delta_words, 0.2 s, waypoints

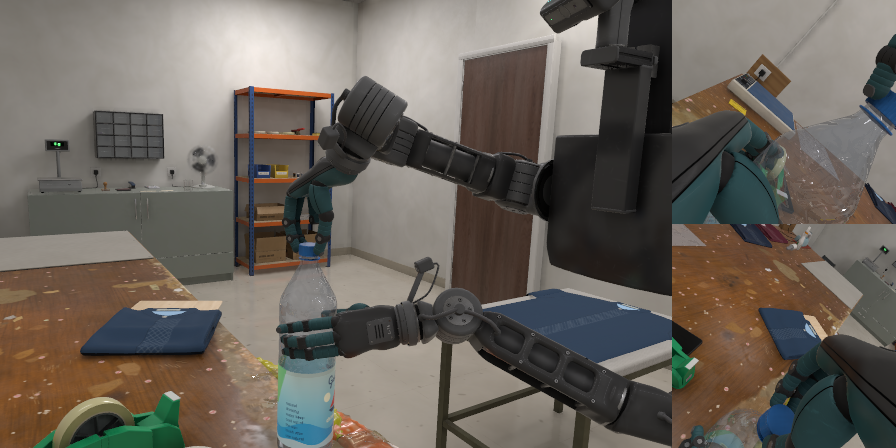R -37 146 746, 0 100 0, -72 0 69, 24, tips 16 26 124, 25 64 125, 7 66 125, -10 43 56. L -35 271 745, -79 21 58, 60 0 80, 86, tips 15 1 124, 21 -103 125, 4 -97 125, -12 -101 122. Camera 479, 0 15 99, 100 -2 0

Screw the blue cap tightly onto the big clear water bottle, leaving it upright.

R right 0 tipaway 0 close 15t502520494i498490497m500491497r500499500 L right 0 tipaway 0 close 15t501489501i500500500m500501500r500500500
